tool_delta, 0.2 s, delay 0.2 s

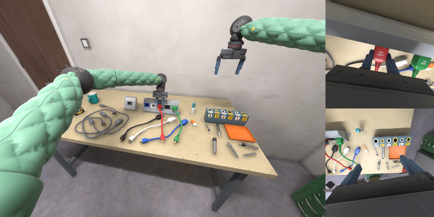R 370 170 640, 0 100 0, 100 0 -1, 110. L -25 463 743, -5 97 -25, 98 0 -19, 34. Camera 542, 0 55 84, 100 0 0

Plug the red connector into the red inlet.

R500500500500500500500 L498500499500500500514
